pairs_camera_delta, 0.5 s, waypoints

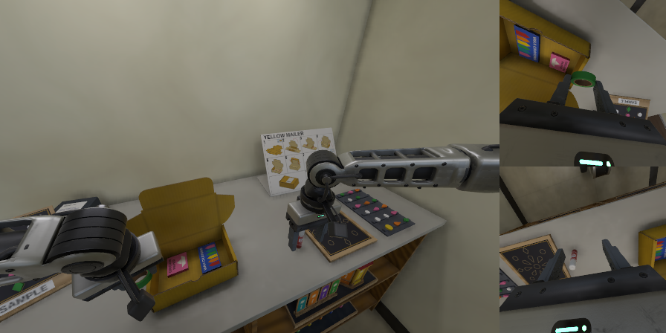R 144 188 426, 0 88 47, -95 15 -29, 70. L -235 230 351, -20 68 70, -81 29 -51, 43. Base. Camera 1283, 0 -88 -47

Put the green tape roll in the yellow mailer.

R: position x=+0 y=+0 z=+0 | L: position x=+34 y=+51 z=+81 rotation rx=+3.4 ry=+9.4 rz=+8.2 grip=-5 | base forward=+0 left=+0 turn_left=+0.0
